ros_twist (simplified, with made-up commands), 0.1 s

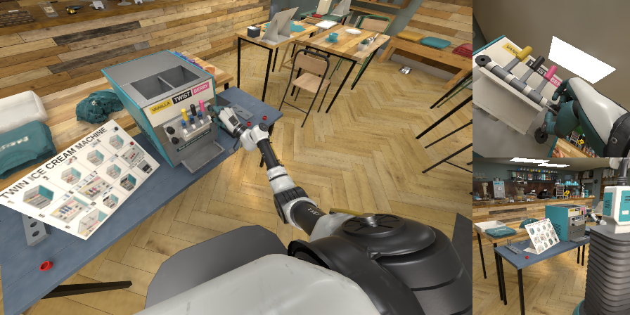R 668 -128 985, 83 50 -26, 19 19 96, 16, tips 17 25 107, 17 69 108, 7 43 74, -10 40 66, -21 39 59. Base. Head -20 52. Camera 77 -29 1450, 56 -21 -80, -34 -94 1

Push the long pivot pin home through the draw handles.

twist: {linear: {x: 0.014, y: -0.047, z: 0.000}, angular: {x: 0.00, y: 0.00, z: 0.00}}
gripper: {position: 0.016}
thumb: {thumb_x: 0.000, thumb_y: 0.000, thumb_z: 0.000}
index: {index_x: 0.000, index_y: 0.000, index_z: 0.000}
middle: {middle_x: 0.000, middle_y: 0.000, middle_z: 0.000}
ring: {ring_x: 0.000, ring_y: 0.000, ring_z: 0.000}
little: {little_x: 0.000, little_y: 0.000, little_z: 0.000}
cmd_vel: {linear: {x: 0.000, y: 0.000}, angular: {z: 0.00}}
head: {pan: 0.00, tilt: 0.00}
